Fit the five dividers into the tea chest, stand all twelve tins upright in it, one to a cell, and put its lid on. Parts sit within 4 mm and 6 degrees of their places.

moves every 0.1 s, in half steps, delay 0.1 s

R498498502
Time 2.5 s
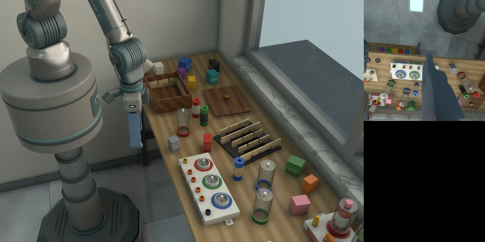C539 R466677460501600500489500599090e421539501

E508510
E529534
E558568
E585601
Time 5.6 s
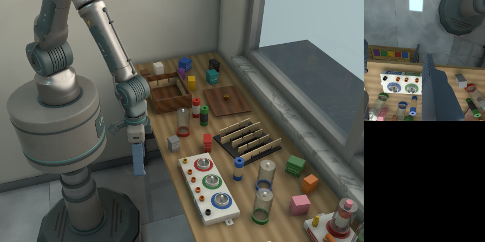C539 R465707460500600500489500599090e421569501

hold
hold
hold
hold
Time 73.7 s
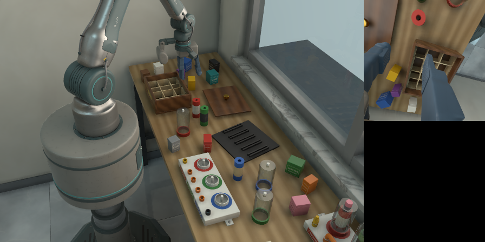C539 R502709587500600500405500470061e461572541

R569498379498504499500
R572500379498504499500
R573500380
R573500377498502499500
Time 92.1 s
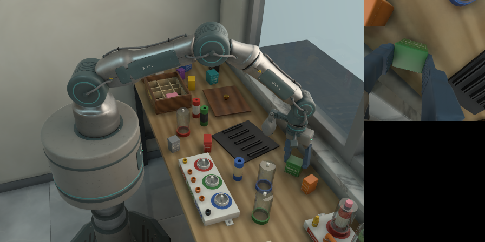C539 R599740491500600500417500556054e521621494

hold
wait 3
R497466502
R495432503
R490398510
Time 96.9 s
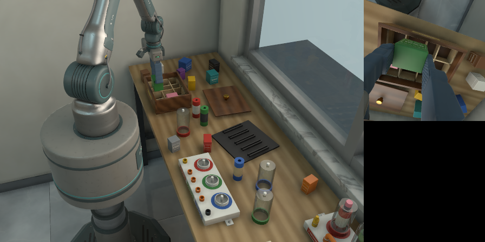C539 R468719608500600500468500595054e448577556

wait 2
R499518496
R499538496499502502500
R499548497
R500544500
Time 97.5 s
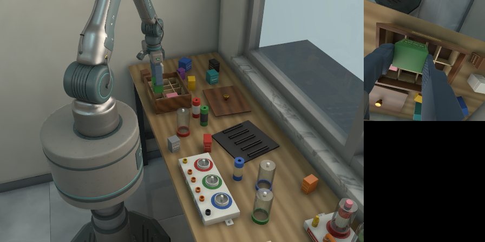C539 R468723608500600500468500595054e449580559

R499542497
R499544497
R499542497
R497538497502500501510
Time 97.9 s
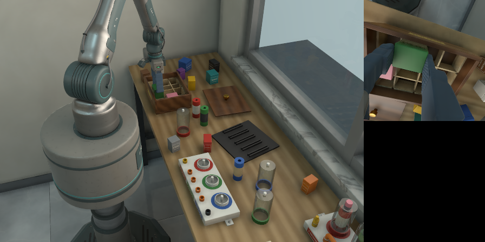C539 R468733608499600500469500595054e451585564

R497522497502500501507
hold
hold
hold
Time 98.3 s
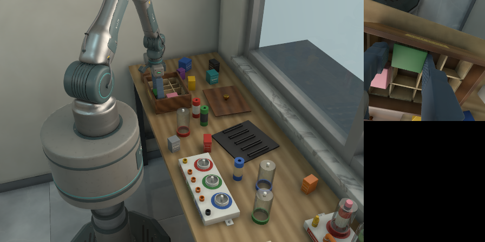C539 R468738608499600500469499595061e453589567

hold
R498464499
R500430500500500500480
R509404490499498497500
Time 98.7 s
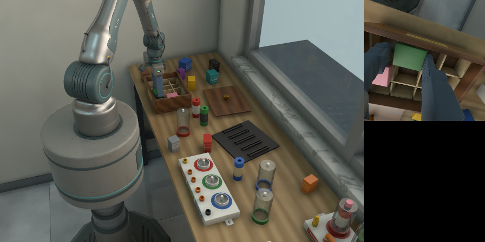C539 R468734608499600501469499595057e452588566

R523408474
R550438451499498497500
R570474429500498500500
R583496416500496500500
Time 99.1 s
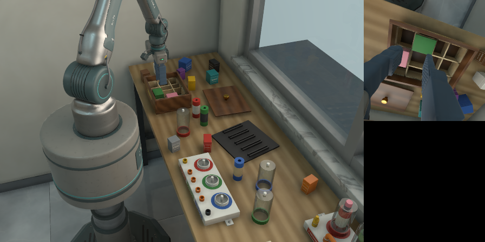C539 R475719601500600500467500595041e451577555

R584500415500494500500
R583498415498494499500
R582498415498496499500
R584498414498496499500
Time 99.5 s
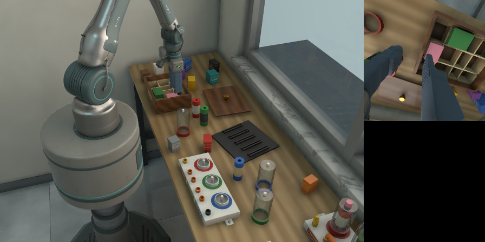C539 R492719585499600500464499593041e461575546

R584498414499496497500
R585498415499496497500
R583498415499496497500
R584498415498494499500
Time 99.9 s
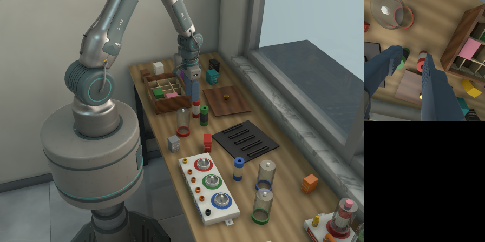C539 R511719566500600500461499592041e472574534

R585498414
R585500414498496499500
R585500415499496497500
R584498415499494497500
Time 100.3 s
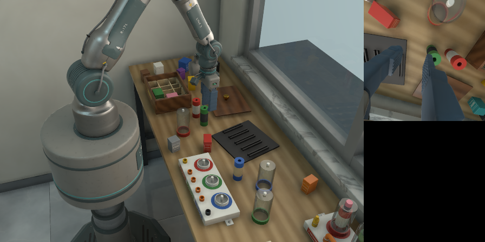C539 R526719551499600500459500591041e479575527

R585498415
R584498416500496500500
R584498416500496500500
R586498415498496499500
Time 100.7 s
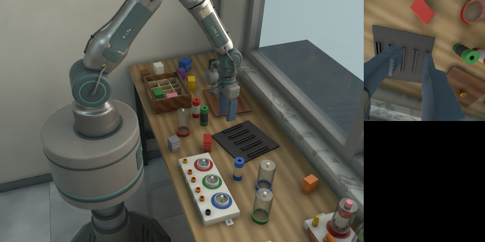C539 R545719532499600501455499589041e490580515

R586498416498496499500
R585500415498494499500
R583498417
R582498417499496497500
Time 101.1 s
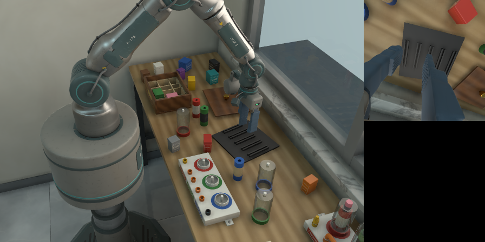C539 R561719517499600500452499588041e496584508

R583498417499496497500
R584498416498496499500
R585498417498496499500
R584498416499496497500
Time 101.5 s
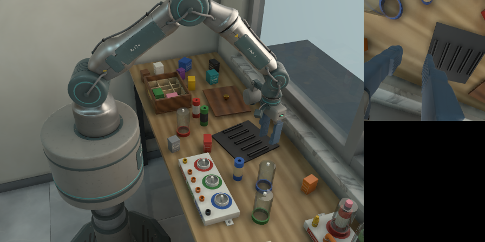C539 R578719500499600500450499587041e504592499

R582498418499494497500
R582498418
R583500419498496499500
R582504419498496499500
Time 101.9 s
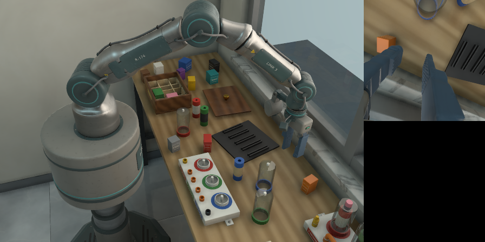C539 R595719483499600500447499585041e512604490

R578512423498496499500
R553530446
R527544472499498497500
R507532493
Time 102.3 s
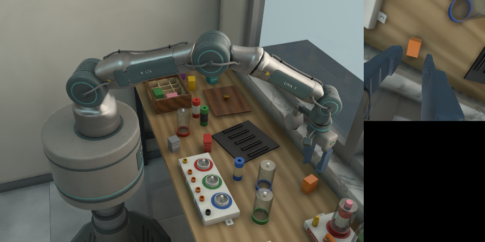C539 R608724470499600500445499584041e520623483

R500510500
hold
hold
hold
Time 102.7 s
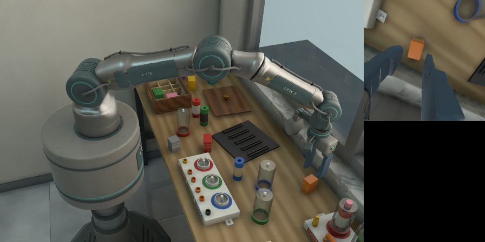C539 R609727469500600500445500583041e521626482

hold
hold
R497496505
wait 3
R498528496
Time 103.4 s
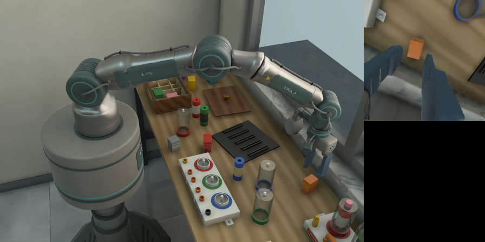C539 R609727470500600500445500583041e521626482

R500554493
R500566493
R501548496
R497526498
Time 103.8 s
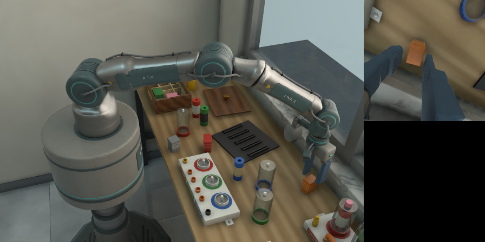C539 R610736469500600500445500583041e523633482

hold
hold
R496496502500500500460
hold
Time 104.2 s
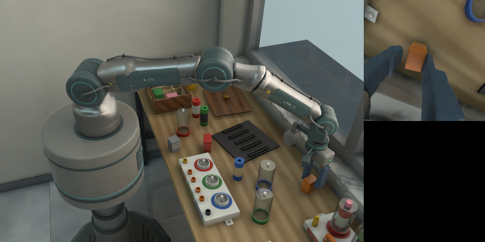C539 R610739468500600500445500583041e524635481

R499498502
hold
hold
hold
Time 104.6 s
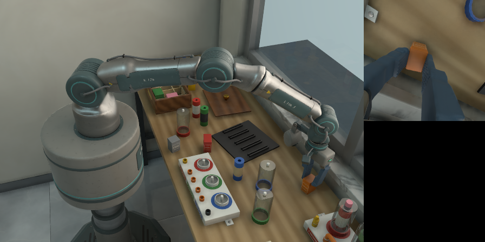C539 R610739468500600500445500583030e524636481

R496464502
R495430504
R487394513
R475388524
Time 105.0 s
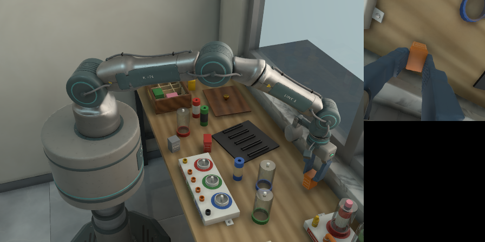C539 R609728469500600500445500583030e522627482

R459392540500502500500
R444410557
R429436573499504502500
R420458582499504502500
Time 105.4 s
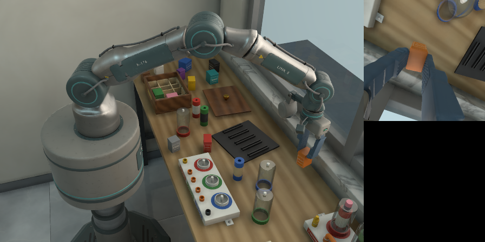C539 R599710479501600500446501584030e513605488

R415480586501504503500
R414490586502504501500
R412496587502504501500
R413496588502504501500
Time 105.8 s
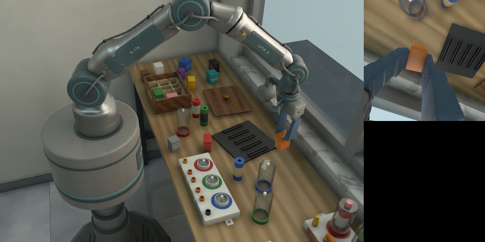C539 R585708494501600500448501586030e505593494

R413496588502504501500
R415498587502504501500
R412498586501504503500
R413498586501504503500
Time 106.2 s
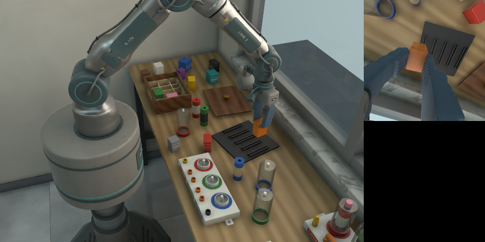C539 R565708514500600500451500587030e494581505

R413496587500504500500
R415496586500504500500
R414496586502504501500
R414498584502504501500
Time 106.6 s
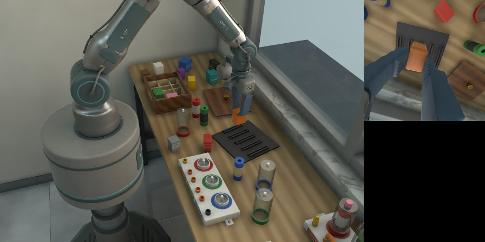C539 R550708529500600499454501589030e487576511

R414498584502504501500
R415498585502504501500
R416496586502506501500
R414498585
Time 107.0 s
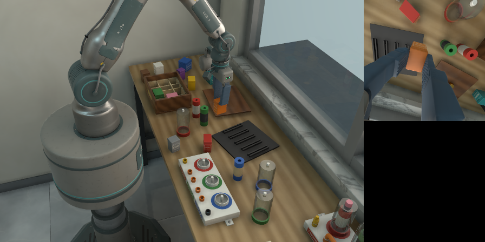C539 R531708549500600500457500590030e476571522

R414496585502504501500
R414498586502504501500
R416498585502504501500
R416498586502504501500
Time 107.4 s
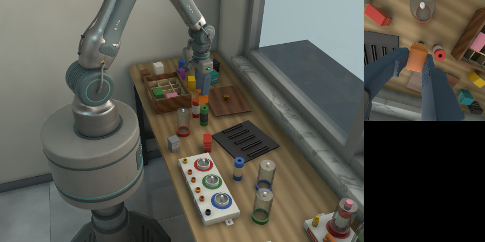C539 R516708564501600500460501591030e469570528

R415496585502504501500
R414496585502504501500
R415496584502504501500
R416498585501506503500
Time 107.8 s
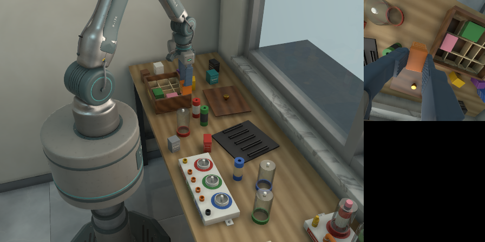C539 R497708584501600500462501593030e459569538

R414498586
R415498587502504501500
R415498585502504501500
R415500586502504501500
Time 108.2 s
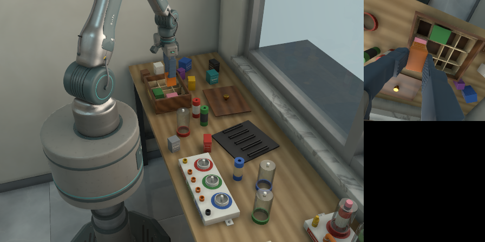C539 R482708599501600500465501594030e453571544

R419510583502504501500
R426524578502504501500
R450542553
R475552525
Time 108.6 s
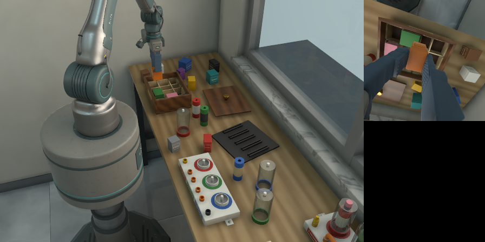C539 R466713616501600500468501595030e445577557

R492538506
hold
hold
hold
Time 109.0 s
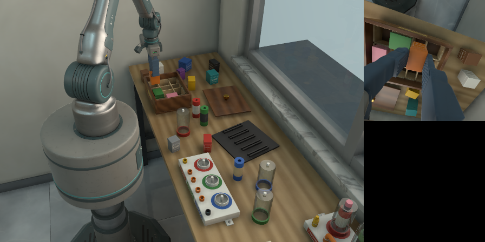C539 R465718617500600500468500595030e446580560

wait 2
R501498498
R501498496
hold
R499496496
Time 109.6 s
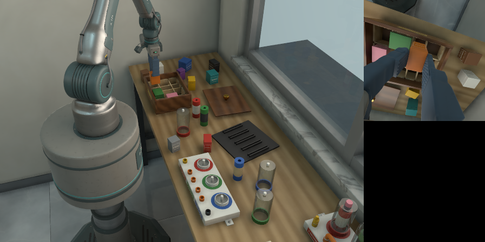C539 R465718617500600500468500595030e446580560

hold
hold
hold
R499520497506500502500
R497544497509500503500
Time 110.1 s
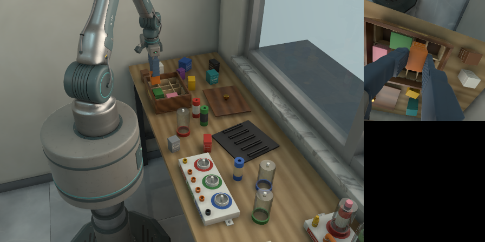C539 R465719617500600502468498595030e446580560

R497554495509500505500
R499546497
R499540497
R498536499500500500510
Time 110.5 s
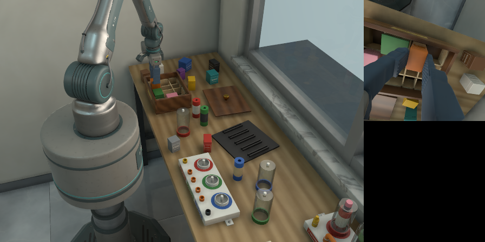C539 R465730617497600505468494595030e449585565

R496522499500500500507
R498506499
hold
hold
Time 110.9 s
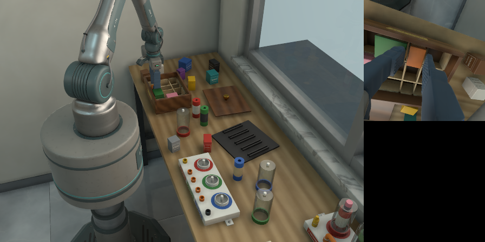C539 R465733617497600505468494595037e450587567

R498498499
R497498501
hold
hold
hold
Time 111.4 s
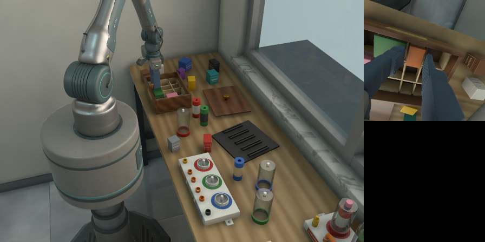C539 R465733617497600505468494595037e450588567

R497464501503500499516
R492436512
R475442549504496501500
R457474585506492502500
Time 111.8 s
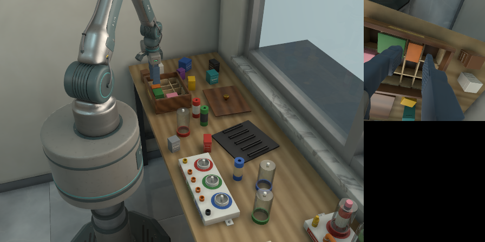C539 R463724621497600507467493594053e447583564

R447496607508490503500
R443498609509490503500
R444498607509490504500
R446498603509490504500
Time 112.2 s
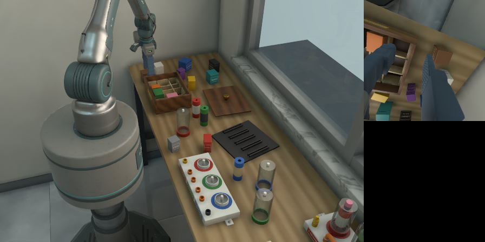C539 R454724640495599511462488592053e443588570

R455502587507492503500
R467506564507494503500
R482504534
hold
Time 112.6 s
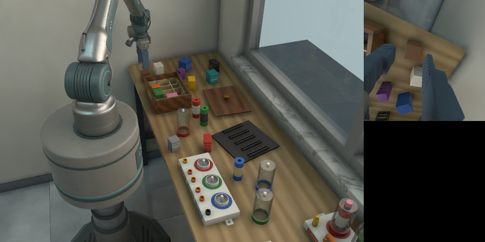C539 R446725656493599514457484589053e439597577

R498496499
hold
hold
R506528501500498500500
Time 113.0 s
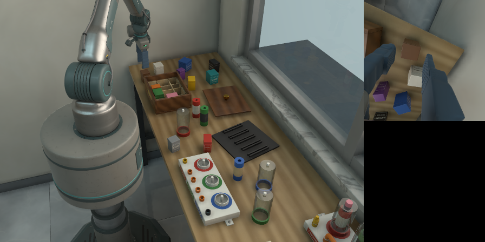C539 R446725657492599515457483589053e438597578

R510554502
R511566501500498500500
R505548498
R501526494
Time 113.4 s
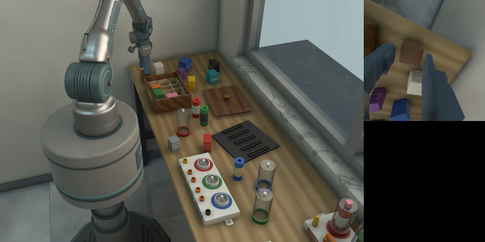C539 R447735658492599515456483588053e440603582

hold
hold
R498496499501500498460
R498496499500500500460
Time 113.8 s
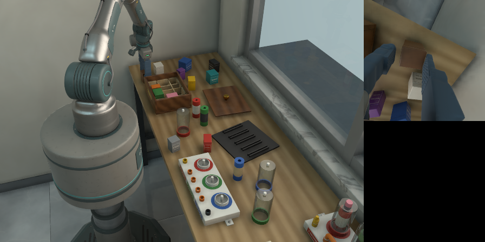C539 R448738657492599515456483588053e440605583

R498498499500500500460
R499498497500500500460
R499498497500500500490
R497498496500500500490
R499498497500500500490
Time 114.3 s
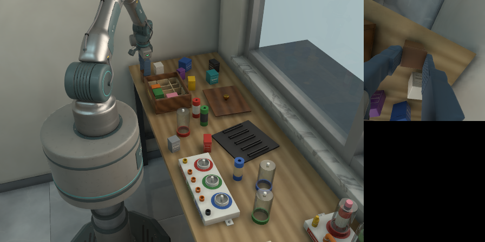C539 R448737657492599515456483588042e440605583

hold
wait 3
R499468497
R500434496500498500500
R503396486501492498500
